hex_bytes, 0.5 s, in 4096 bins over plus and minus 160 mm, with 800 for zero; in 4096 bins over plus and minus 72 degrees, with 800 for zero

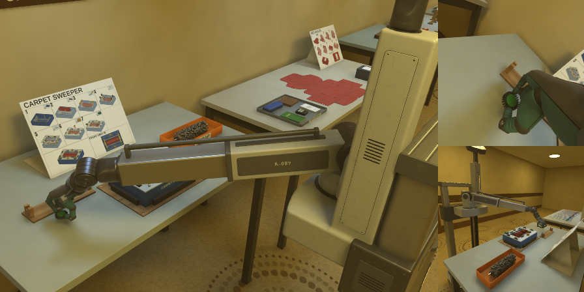R -438 889 1098, 0 100 0, -88 0 48, 13, tips 17 23 105, 17 72 105, 7 31 73, -8 28 67, -17 31 58. Base. Camera 912, 4 48 88, 100 -8 0

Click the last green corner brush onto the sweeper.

73F780519800800800FFA80080080080080080080180F7D280380F7CE7FF8067EF800800800
